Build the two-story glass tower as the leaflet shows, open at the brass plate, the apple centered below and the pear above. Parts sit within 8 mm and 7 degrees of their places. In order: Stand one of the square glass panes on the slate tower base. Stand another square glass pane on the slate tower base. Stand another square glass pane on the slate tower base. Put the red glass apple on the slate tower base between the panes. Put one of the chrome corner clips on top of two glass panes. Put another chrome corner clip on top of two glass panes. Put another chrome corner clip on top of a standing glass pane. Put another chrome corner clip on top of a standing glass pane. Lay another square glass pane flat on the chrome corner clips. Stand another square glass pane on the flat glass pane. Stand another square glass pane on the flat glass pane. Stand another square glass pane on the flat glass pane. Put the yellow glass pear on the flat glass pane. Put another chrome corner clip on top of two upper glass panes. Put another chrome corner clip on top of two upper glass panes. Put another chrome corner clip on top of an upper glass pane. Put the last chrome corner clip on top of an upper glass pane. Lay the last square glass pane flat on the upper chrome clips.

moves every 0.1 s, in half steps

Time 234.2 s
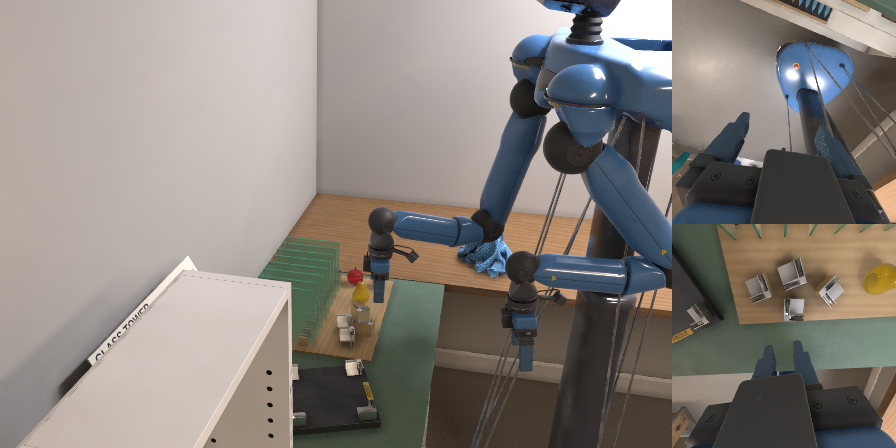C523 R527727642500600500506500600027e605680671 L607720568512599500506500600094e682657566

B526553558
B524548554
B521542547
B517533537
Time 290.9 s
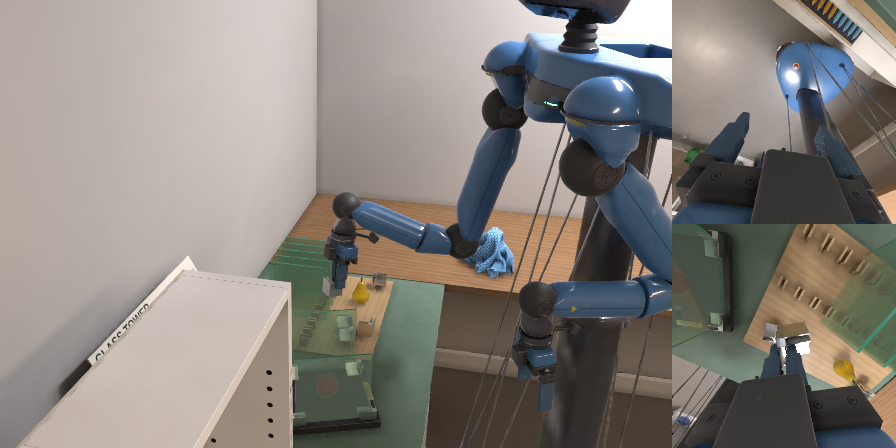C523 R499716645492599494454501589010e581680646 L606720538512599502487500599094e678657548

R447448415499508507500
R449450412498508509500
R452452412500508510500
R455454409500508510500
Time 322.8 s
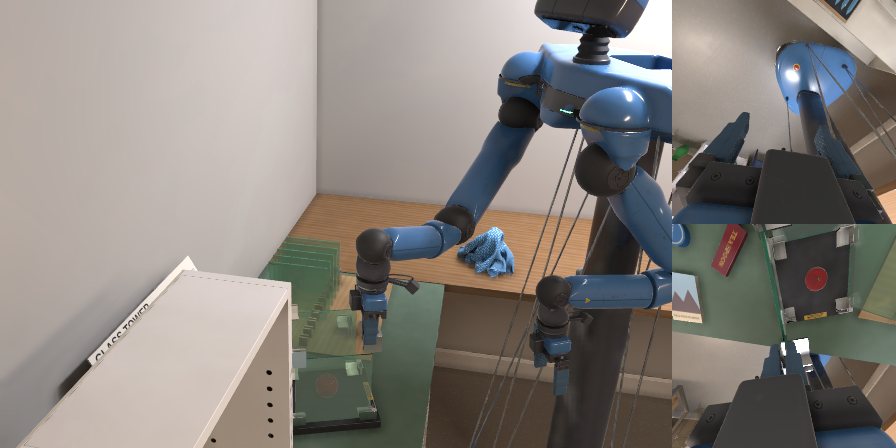C523 R517703559499600500485500599010e570657618 L624730564512599502487500599094e696667574

R500498500500500500500
hold
hold
R500502503501500498500
R499504504
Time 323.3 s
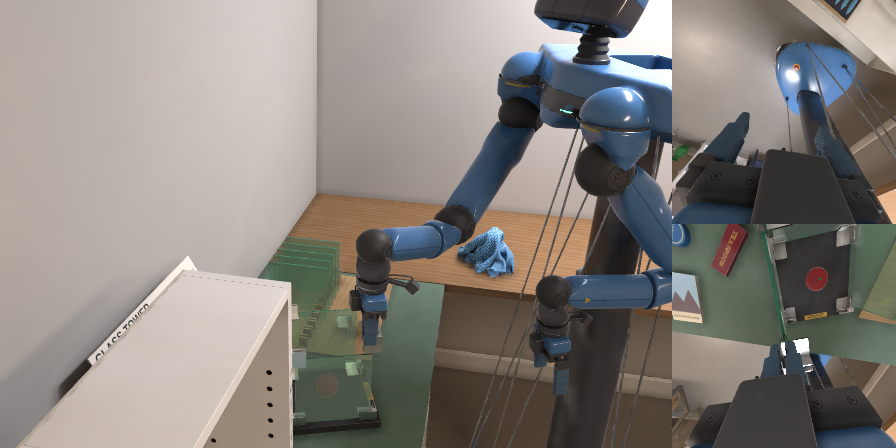C523 R517703559500600500485500599010e570657618 L624730564512599502487500599094e696667574

R499506504
R500510503
R500512500
R500510500
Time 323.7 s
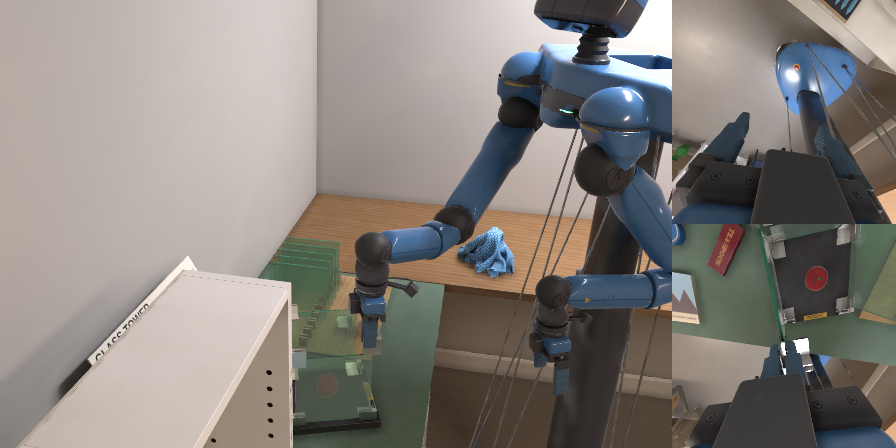C523 R517705559500600500485500599010e570657618 L624730564512599502487500599094e696667574

R500508500
R500510500
R498510499
R497510500
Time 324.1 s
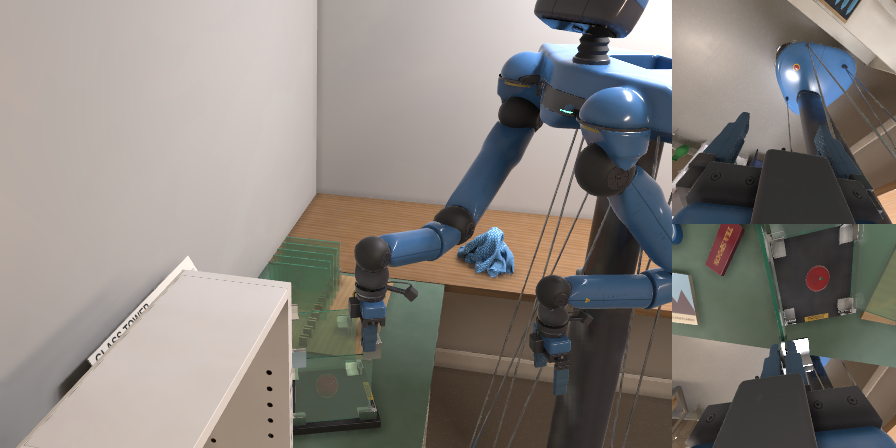C523 R517708559500600501485500599010e570657618 L624730564512599502487500599094e696667574

R497508500
R498508499
R498508499
hold
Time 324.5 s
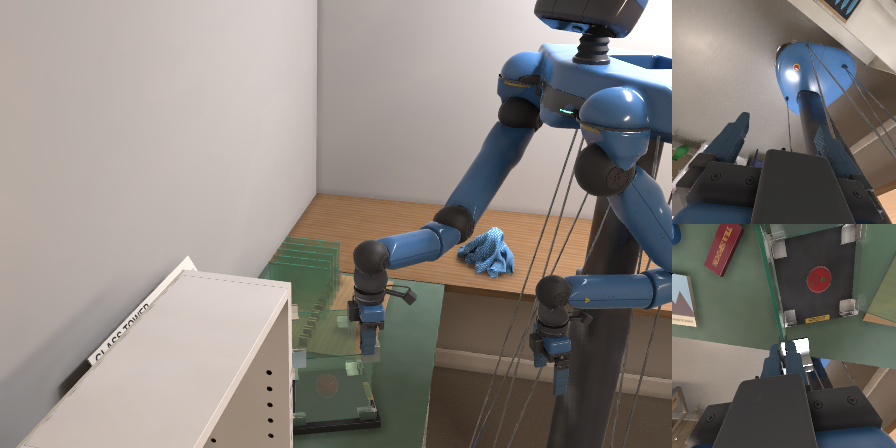C523 R517709559500600500485500599010e570657618 L624730564512599502487500599094e696666574

hold
hold
R500500500501500498511
hold
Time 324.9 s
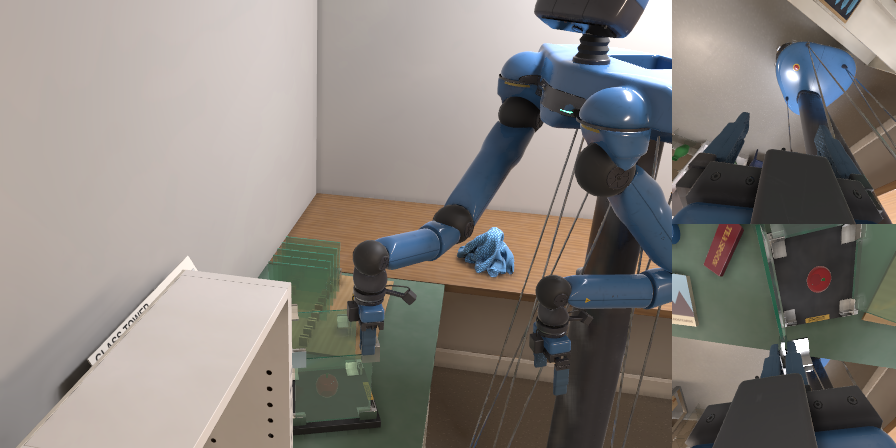C523 R517709559501600501485499599010e570656618 L624730564512599502487500599094e696667574

R502500501500502500500
hold
hold
R500498500
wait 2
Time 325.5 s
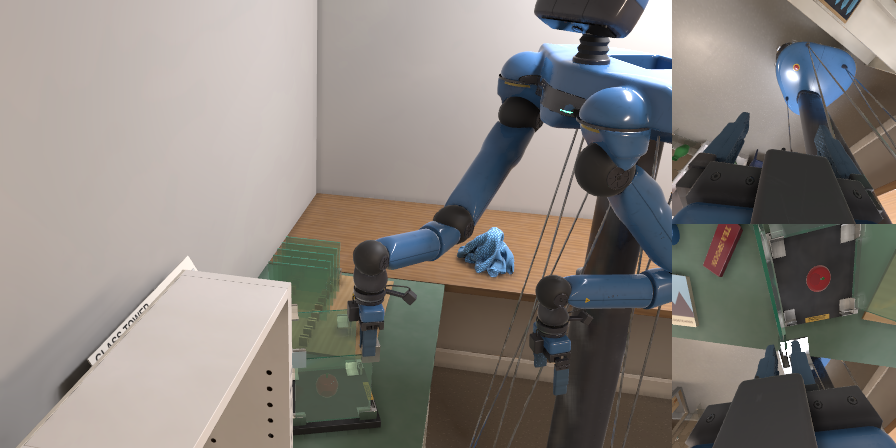C523 R517709559501600501486499599021e570657618 L624730564512599502487500599094e696667574

hold
R497472500500498500500
R496446502499498502500
R484442510498498506500
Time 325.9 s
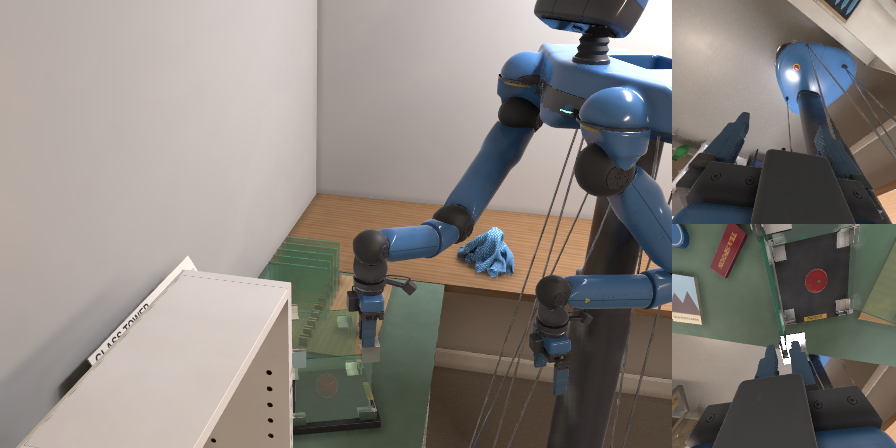C523 R516702559499600500484500599021e569656618 L624730564512599502487500599094e696666574

R467450525497498508500
R447458545494496511500
R432464561492496514500
R426470572493496515500
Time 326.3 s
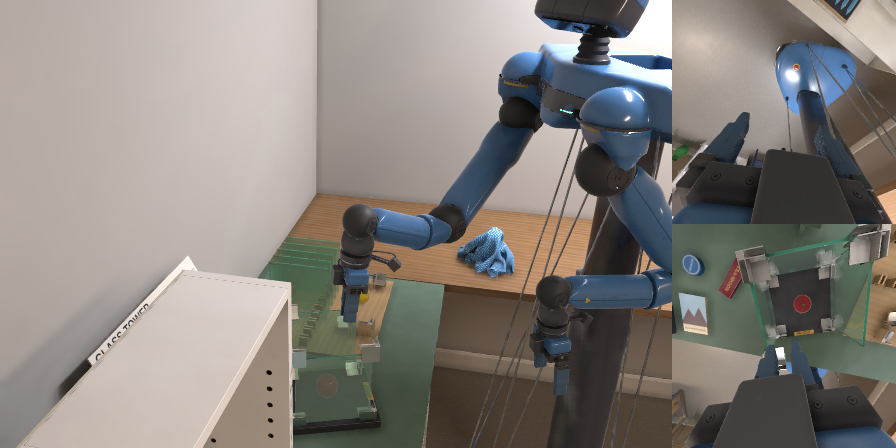C523 R503693570490599495482503598021e566658623 L624730564512599502487500599094e696667574

R427470580496496515500
R432474587498498516500
R437476590500500516500
R442480594502500514500
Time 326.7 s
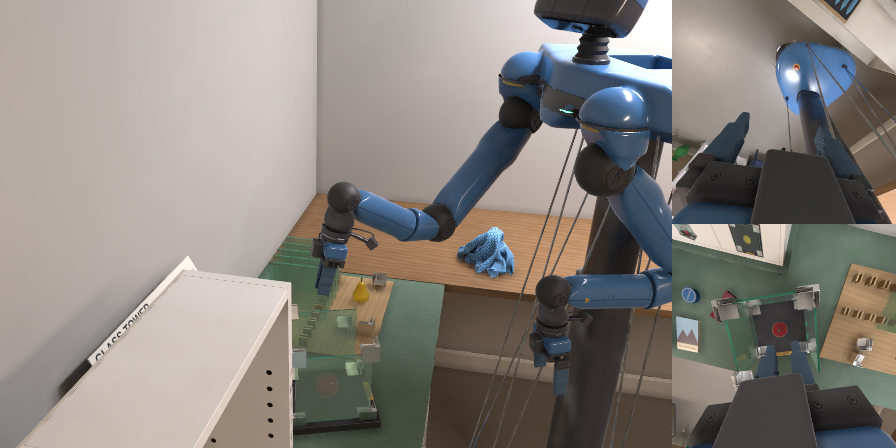C523 R489687590479598493480502598021e562662633 L624730564512599502487500599094e696667575

R446482595502500514500
R451486599505500514500
R455488602506500512500
R459490605507502511500
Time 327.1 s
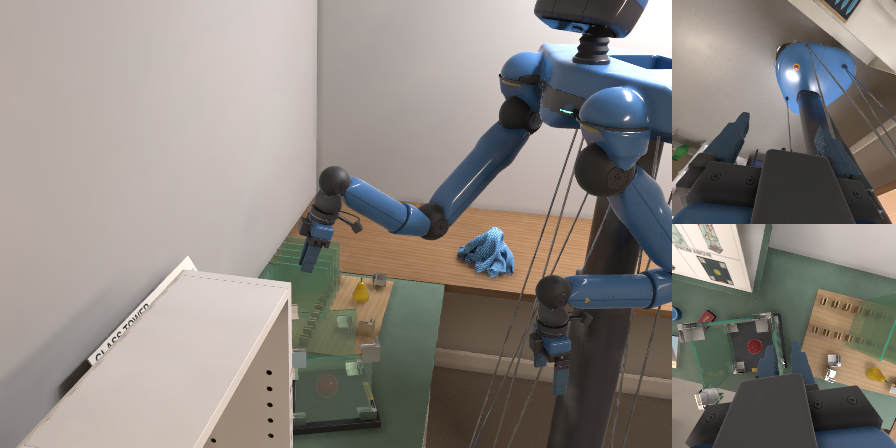C523 R478684613469595496480497598021e560666643 L624730564512599502487500599094e696667575

R463494606508502509500
R469494608507502508500
R474496611507502508500
R479500611509502507500
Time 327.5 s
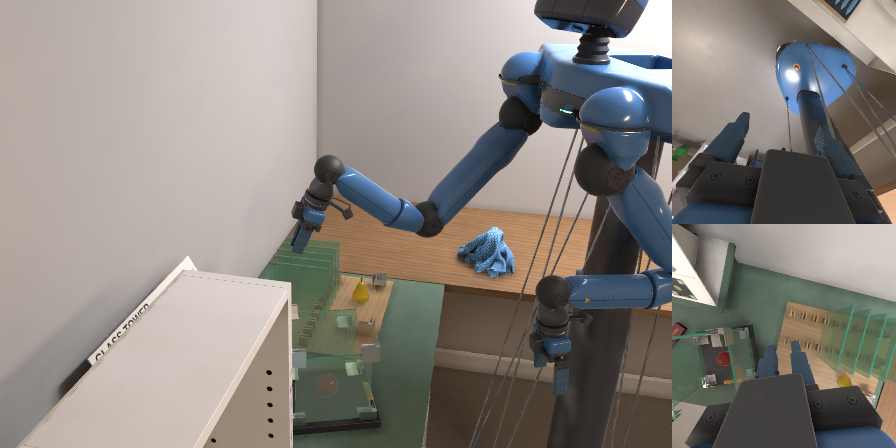C523 R472683638464593502481491598021e559669654 L624730564512599502487500599094e696666574

R482502610511504506500
R486504611509504505500
R491506612509504505500
R498510613510504503500
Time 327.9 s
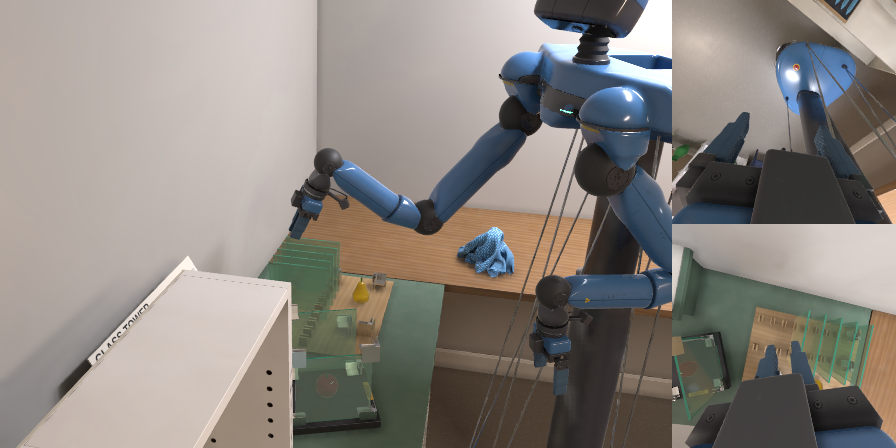C523 R470685663461592509484483597021e561671664 L624730564512599502487500599094e696666574

R504512612510504503500
R506514612509504502500
R510516610508504499500
R516520609508504499500
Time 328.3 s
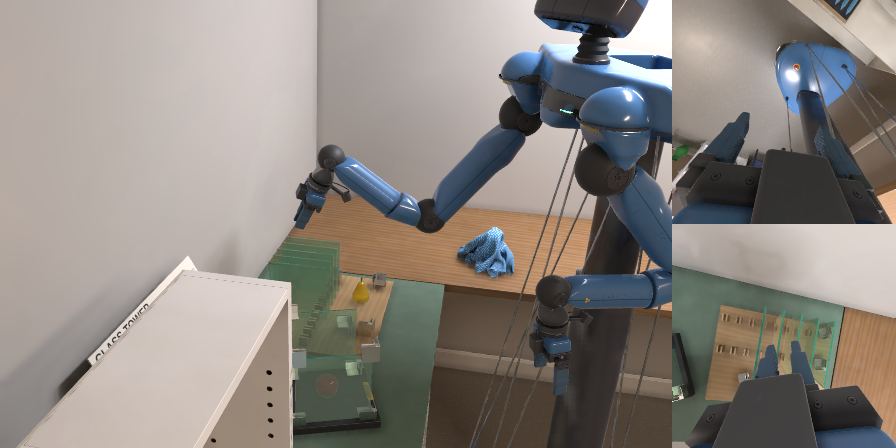C523 R472688687461591516487477596021e564674673 L624730564512599502487500599094e696667574

R520524607508504499500
R525528604507506498500
R529532602506506499500
R533538600504504498500
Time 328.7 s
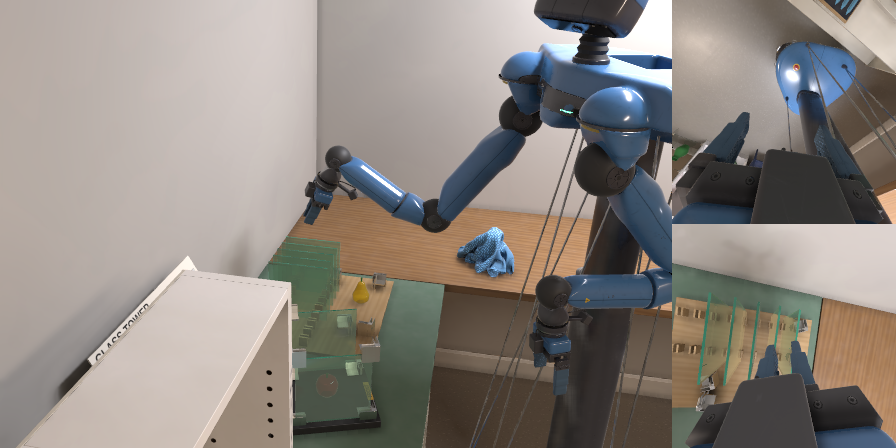C523 R478695711463590522490473596021e569678682 L624730564512599502487500599094e696666574

R537544595502504497500
R542552589500506497500
R544558580497508500500
R545568569494508501500
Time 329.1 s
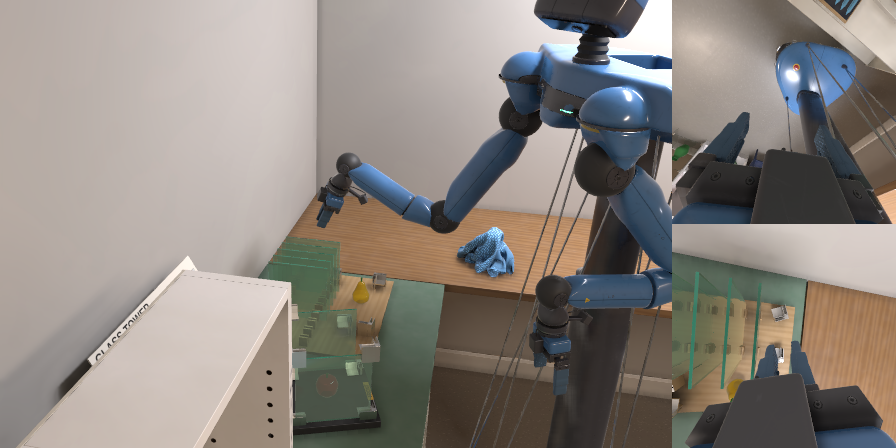C523 R488707730465591522495475597021e577681688 L624730564512599502487500599094e696667574

R547578557489508501500
R546586536483510505500
R543594516479512507500
R534594496475514509500
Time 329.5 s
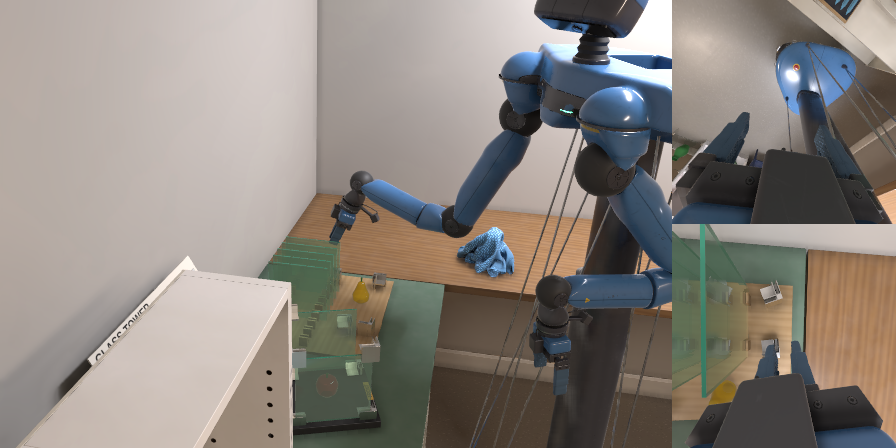C523 R498727736463592512503488599021e587685689 L624730564512599502487500599094e696667574

R522586482475514509500
R506568482482510506500
R493552492
R491530498497500500500
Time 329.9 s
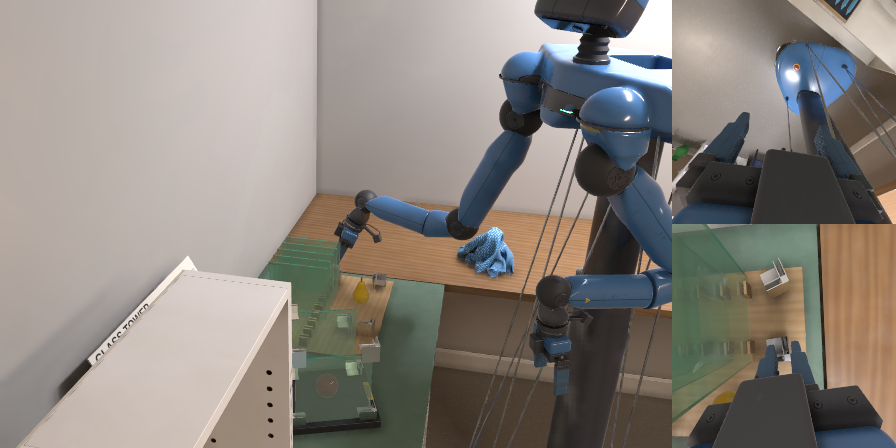C523 R499742733460591504509500600021e591687689 L624730564512599502487500599094e696666574

hold
hold
hold
R499518502500502500500
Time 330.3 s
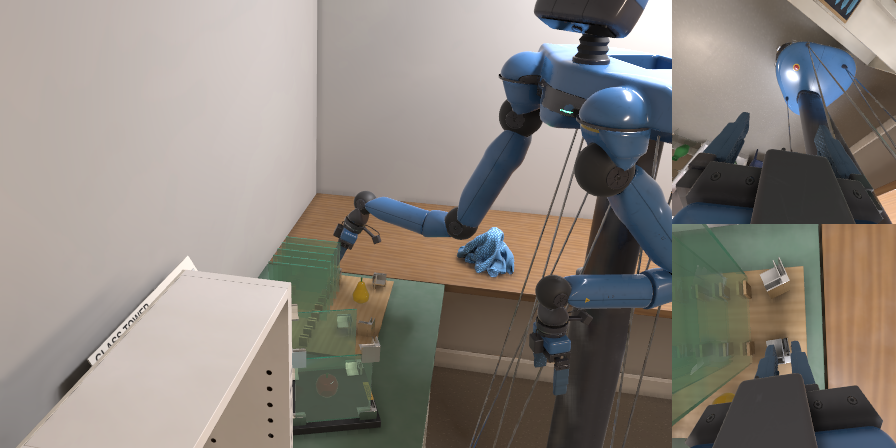C523 R498742733459591504509500600021e590686689 L624730564512599502487500599094e696667574

R493536502
R489540501500502500500
R486534502
R492520501
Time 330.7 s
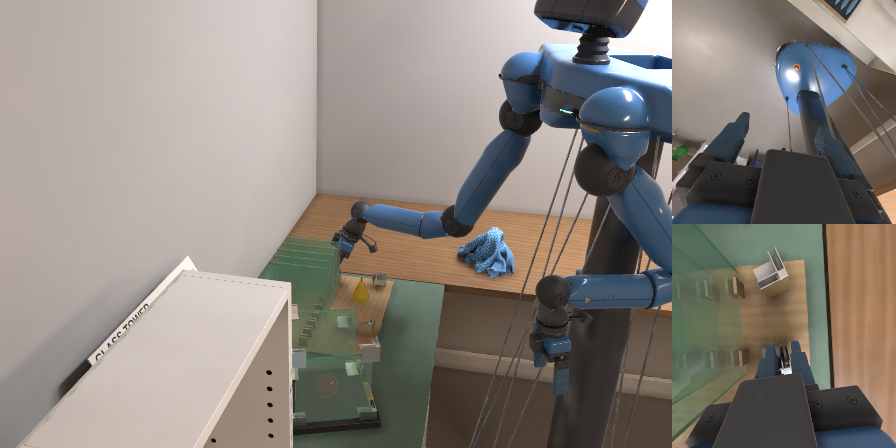C523 R496751734460591504511500599021e588685690 L624730564512599502487500599094e696667574

hold
hold
hold
R500498500500500500478
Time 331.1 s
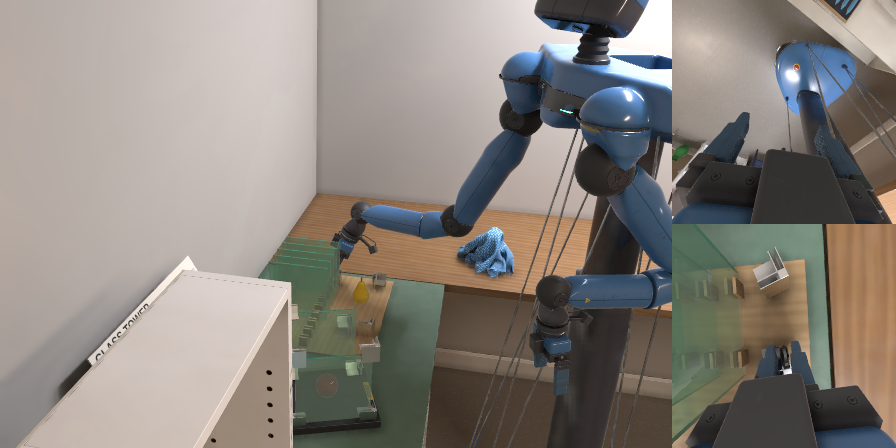C523 R496751734460591504511500599021e587685690 L624730564512599502487500599094e696667574

hold
hold
hold
hold
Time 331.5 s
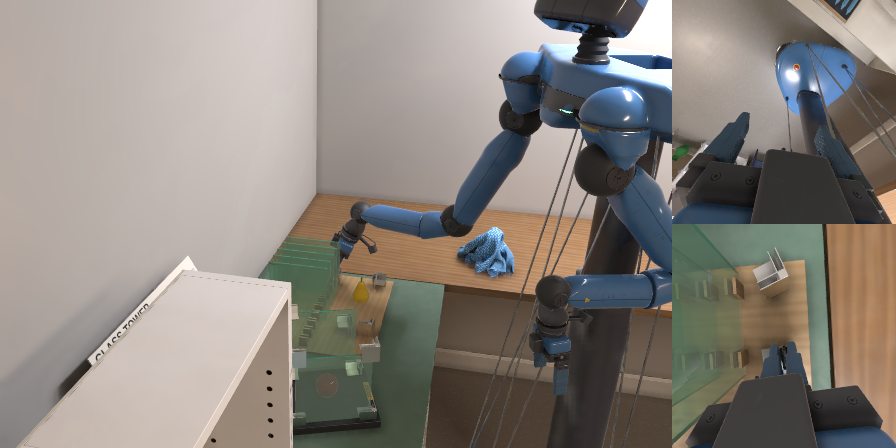C523 R496751734460591504511500599011e587685691 L624730564512599502487500599094e696667574

hold
hold
hold
R500474500
R502446501
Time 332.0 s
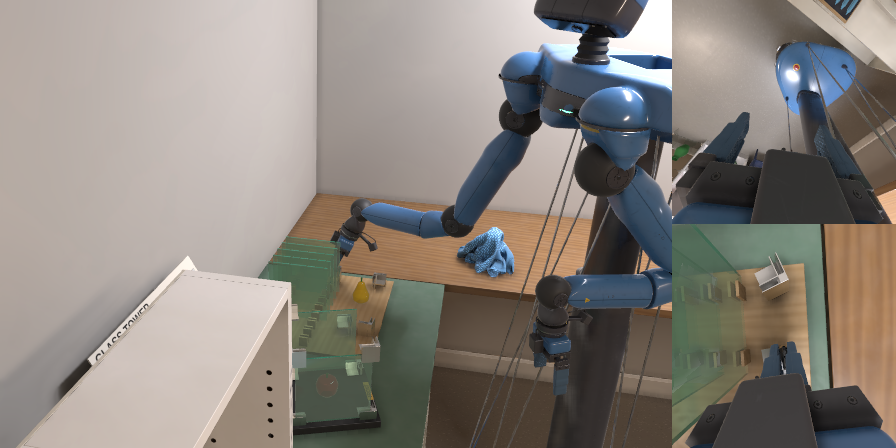C523 R496747734459591504511500599010e588685690 L624730564512599502487500599094e696667574

R502430507503502500500
R500424516508506496500
R499424537517514491500
R498422554527522485500
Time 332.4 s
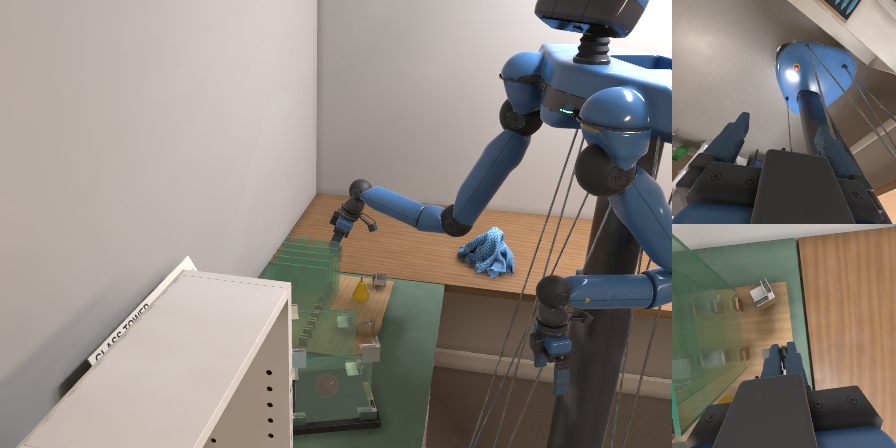C523 R496730740465592516518490598010e587685690 L624730564512599502487500599094e696667574

R493410545535526484500
R487398523540524485500
R481398488536518490500
R479404456532512495500
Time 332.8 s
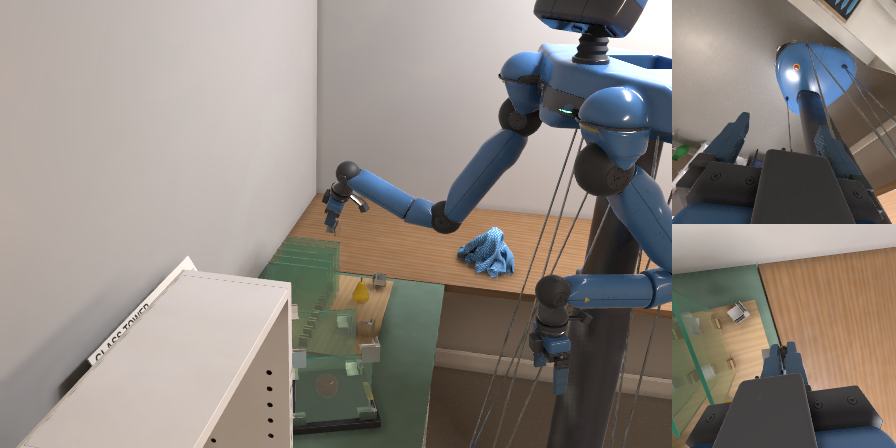C523 R493709742478586545531462587010e578682689 L623730564512599502487500599094e696667574

R479416430526504500500
R481428417519500502500
R484442406513496503500
R487452400510492503500
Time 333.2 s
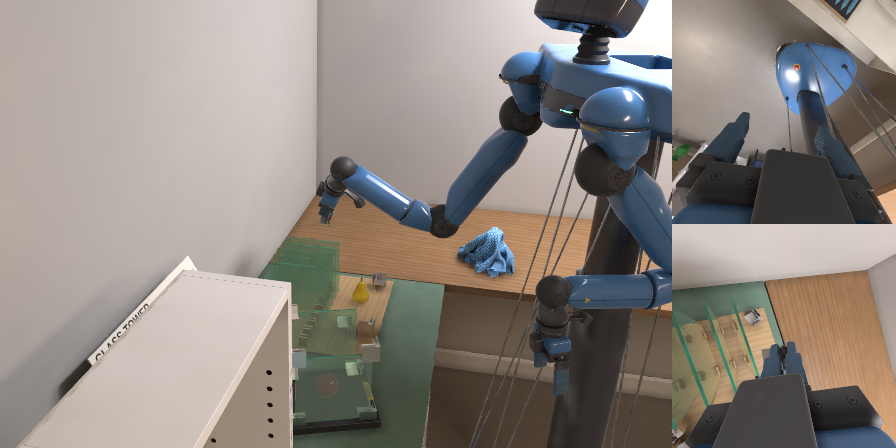C523 R489695725476580556531452582010e575681680 L624730564512599502487500599094e696667574

R492460397506490502500
R495466392503490502500
R500472390502488504500
R502478390499484504500
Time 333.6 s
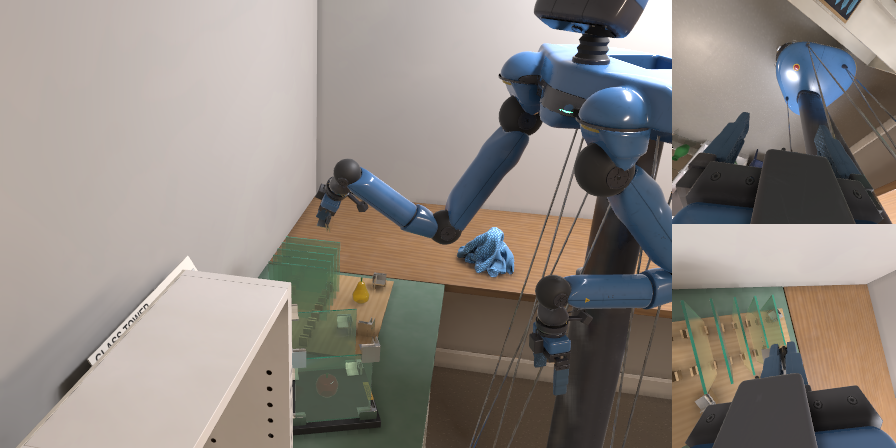C523 R488686699468577556525450583010e575682671 L624730564512599502487500599094e696667574

R506484388496484505500
R512488387493484505500
R515494387492482504500
R519498385490480503500
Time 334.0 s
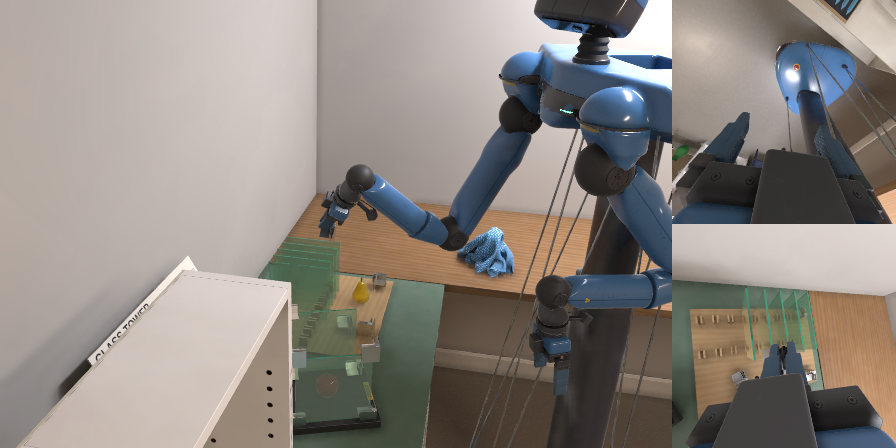C523 R490684673459578548515454588010e578683663 L624730564512599502487500599094e696667574

R520502386489480501500
R523506386486480499500
R528512387483480499500
R530514387481480498500
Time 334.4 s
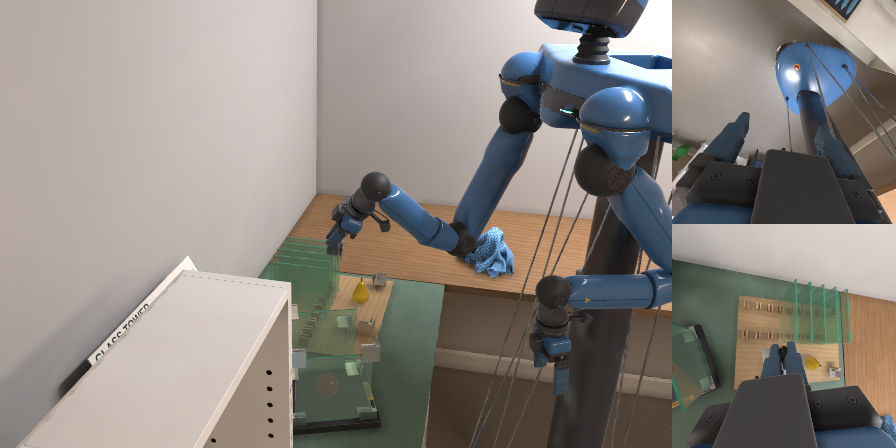C523 R496686648452582532502464593010e582684656 L624730564512599502487500599094e696667574

R533518386480482497500
R535524388477482494500
R536528389473484492500
R537530392472488491500
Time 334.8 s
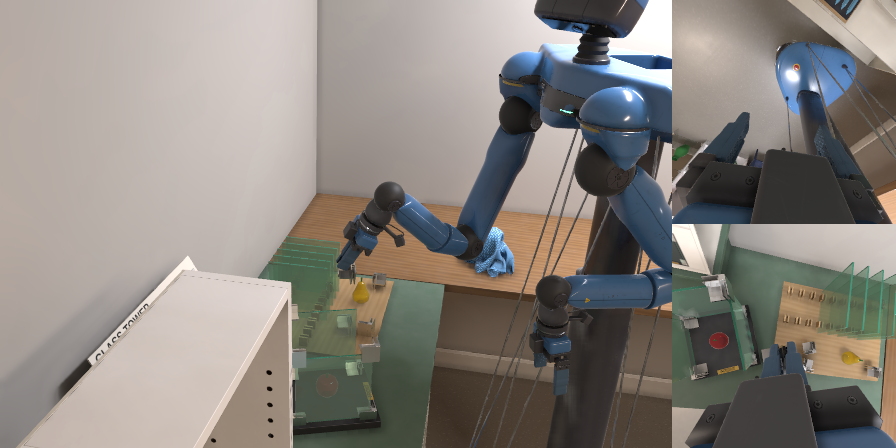C523 R503691623453588511489482598010e586684652 L624730564512599502487500599094e696667574

R534532402470492489500
R529532418473494489500
R519538449482496491500
R510540475489498494500
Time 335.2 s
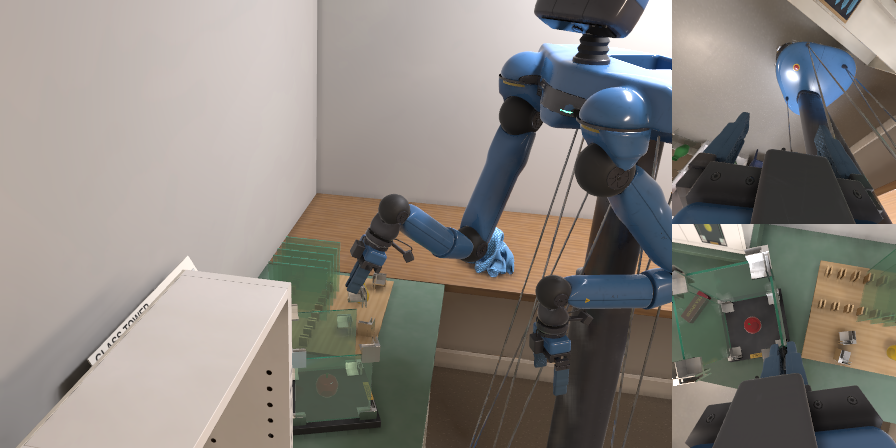C523 R508699608459591495485498599010e589685651 L624730563512599502487500599094e696667574

R503526492
R500508500
hold
hold
R498500499
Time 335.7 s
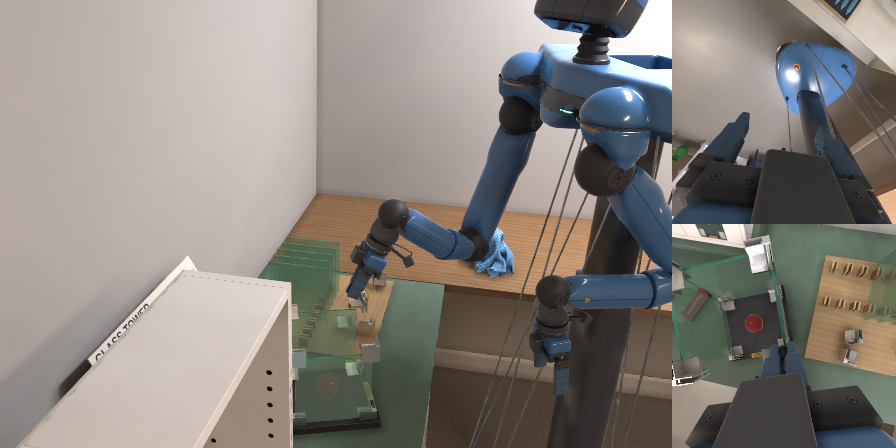C523 R509701607460591494484500599010e590686651 L624730564512599502487500599094e696667574

R498502499
R497504500
R499508502
R500510500
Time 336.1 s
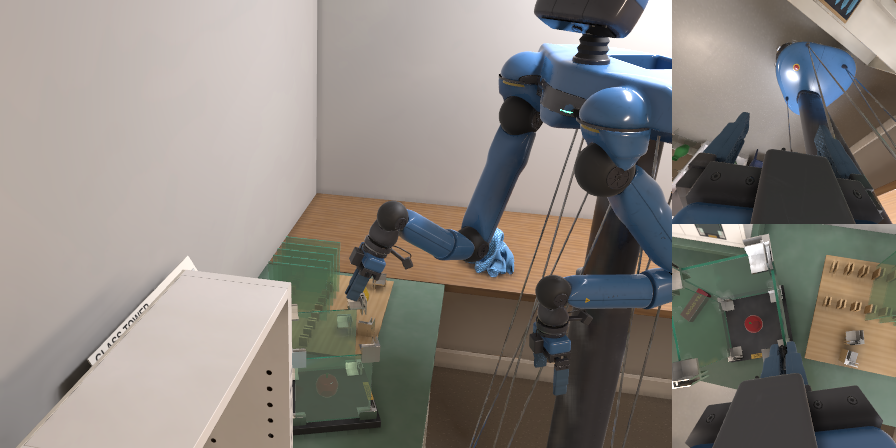C523 R508703607460591494485500599010e590686652 L624730564512599502487500599094e696667574

R500510500
R500510500
R500512500
R500510500
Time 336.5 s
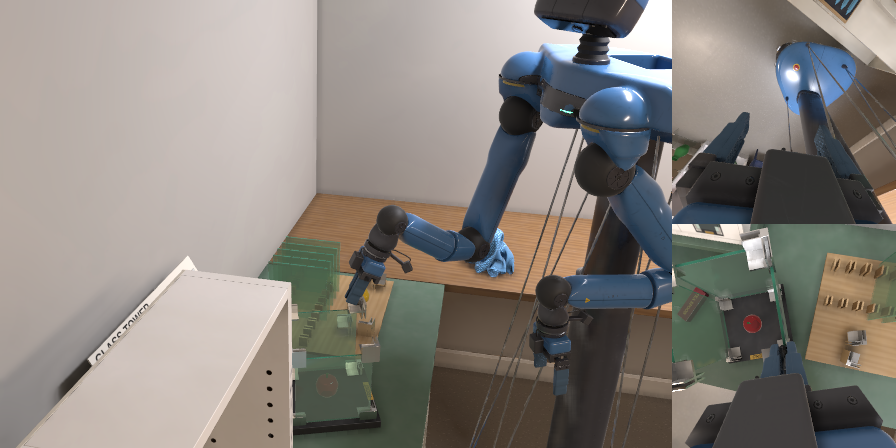C523 R508706607460591494484500599010e591686652 L624730564512599502487500599094e696667574

R500510500
R498510499
R497510500
R497508500
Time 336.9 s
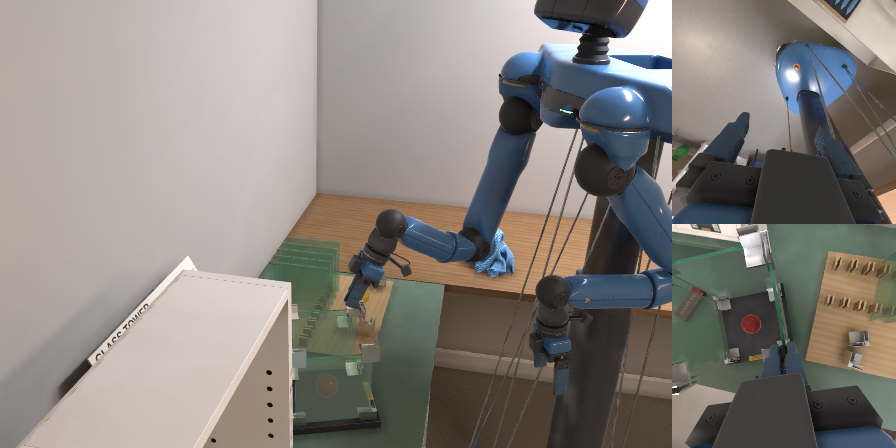C523 R507708607460591494484500599010e591686653 L624730564512599502487500599094e696667574

R498504499
hold
hold
R500502500498500499511
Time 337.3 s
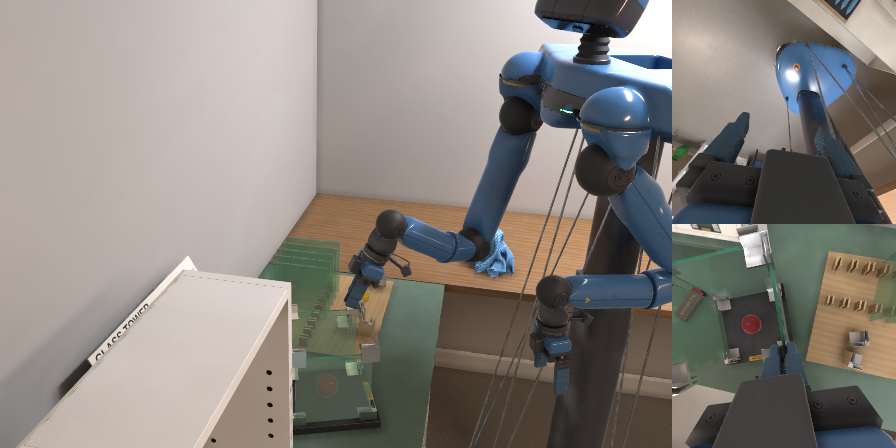C523 R507708607460591494485500599010e591686653 L624730564512599502487500599094e696666574

R500500500500500500500
hold
hold
R500498500
hold
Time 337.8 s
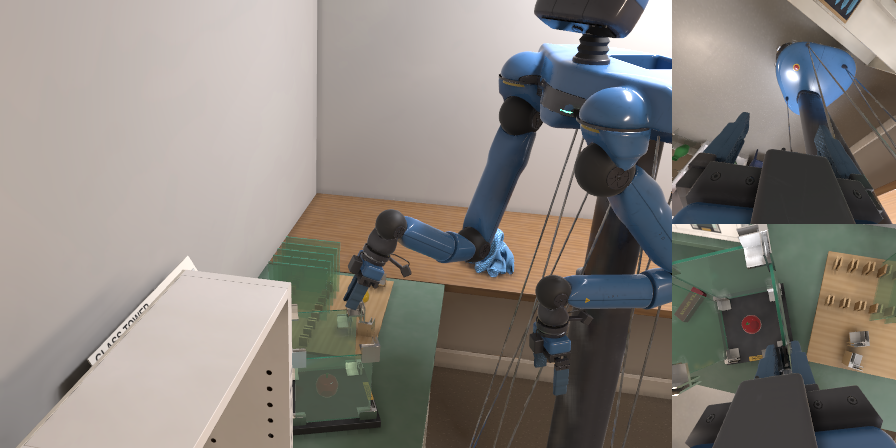C523 R507708607460591494484500599021e591686653 L624730564512599502487500599094e696667574

hold
hold
R512474501500500500505
R519450505
R506450512500502500500
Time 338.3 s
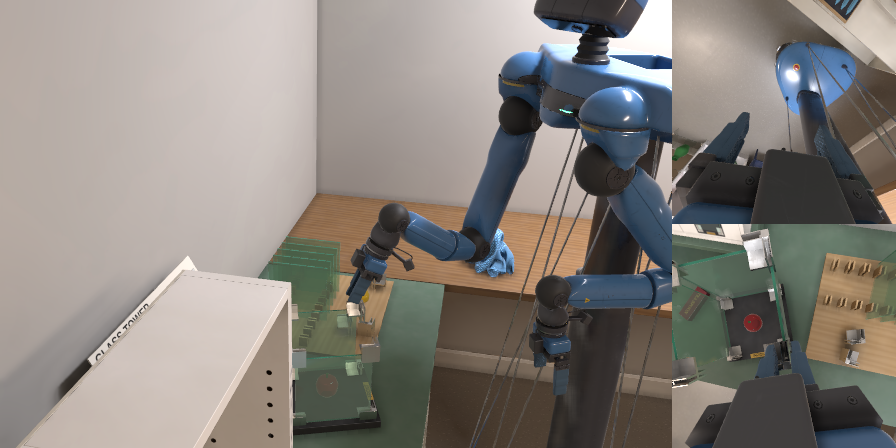C523 R509702607459591494485500599021e591686652 L624730564512599502487500599094e696667574

R483458522500506500500
R453464537500510500500
R429466551500516500500
R421464565498524503500
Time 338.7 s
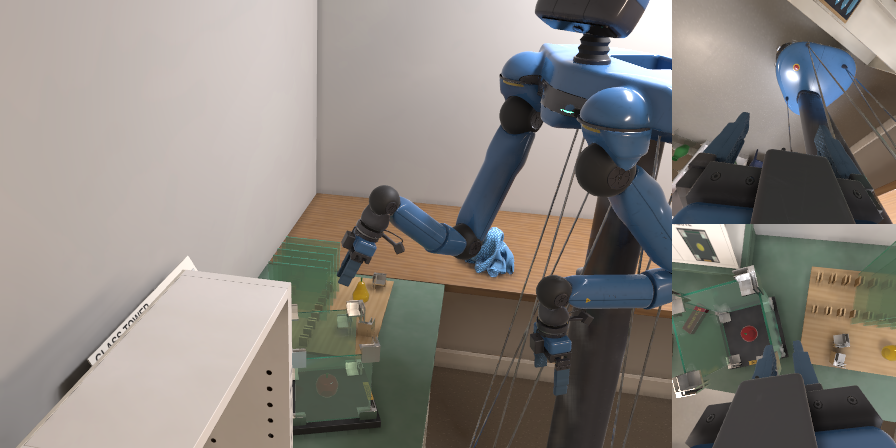C523 R501694615459591497492500600026e583683651 L624730564512599502487500599094e696666574

R422464576494532508500
R435484586494536511500
R449506595495536509500
R458528596499526502500
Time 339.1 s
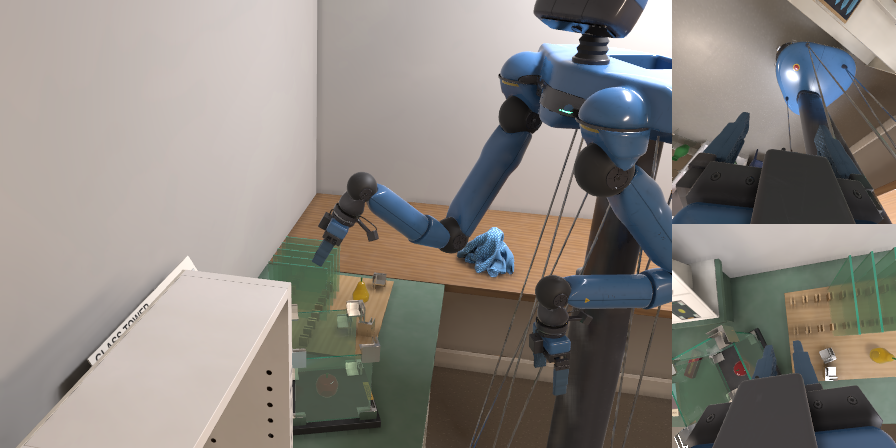C523 R486690634454589504518505598026e576681656 L624730564512599502487500599094e696667574

R462546594502516494500
R463554593503506487500
R466554592501500483500
R472550595499498482500
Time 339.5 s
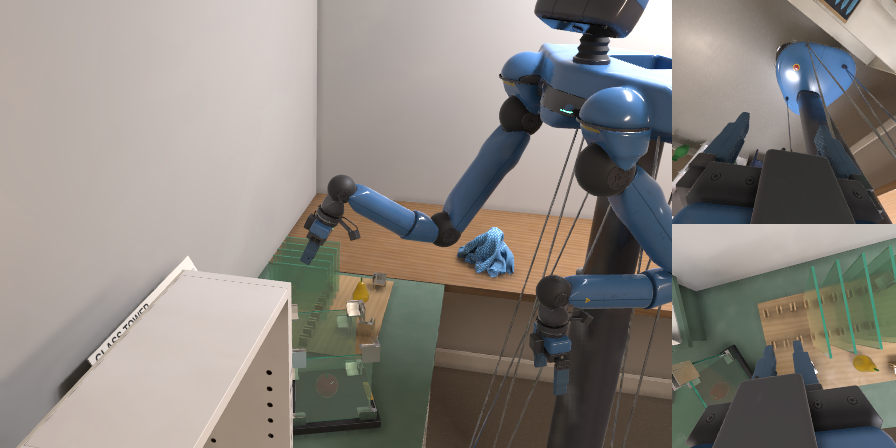C523 R478701656463592508525502597026e572679664 L624730564512599502487500599094e696666575

R478546592499496482500
R485534574500494484500
R491524554499496489500
R497510530499498494500
